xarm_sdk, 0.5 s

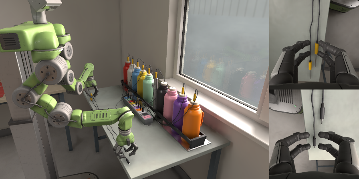R 385 -237 28, 0 1 -100, 98 18 0, 20, tips 18 -18 130, 18 18 130, -18 18 131, -18 -18 131. L 245 563 49, 2 -5 -100, -98 -20 -1, 21, tips 18 19 147, 18 -18 146, -18 -18 146, -18 19 147. Base. Camera 234 -1089 791, 22 89 -39, 97 -24 -1
right.set_servo_cartesian([385.0, -236.8, 28.5, -180.0, -0.5, 100.3])
right.set_gripper_position(137)
right.move_thumb(18.1, -18.1, 130.3)
right.move_index(18.4, 18.2, 130.3)
right.move_middle(-18.4, 18.0, 130.5)
right.move_ring(-18.4, -18.1, 130.6)
left.set_servo_cartesian([244.7, 563.0, 48.8, -179.4, -2.8, -78.5])
left.set_gripper_position(142)
left.move_thumb(17.9, 18.6, 146.6)
left.move_index(18.4, -18.4, 146.5)
left.move_middle(-18.4, -17.9, 146.3)
left.move_ring(-18.4, 18.8, 146.6)
base.move(0.0, 0.0, 0.0)

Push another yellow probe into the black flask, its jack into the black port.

right.set_servo_cartesian([385.4, -236.4, 28.4, -179.9, -0.6, 100.4])
right.move_thumb(18.1, -18.3, 130.2)
right.move_index(18.4, 18.7, 130.0)
right.move_middle(-18.4, 17.8, 130.3)
right.move_ring(-18.4, -17.9, 130.4)
left.set_servo_cartesian([234.1, 571.5, 44.6, -180.0, 0.2, -79.6])
left.set_gripper_position(146)
left.move_thumb(18.4, 18.1, 146.7)
left.move_index(18.4, -18.4, 146.8)
left.move_middle(-18.4, -18.3, 146.3)
left.move_ring(-18.4, 19.4, 146.8)
base.move(0.0, -0.1, 0.0)
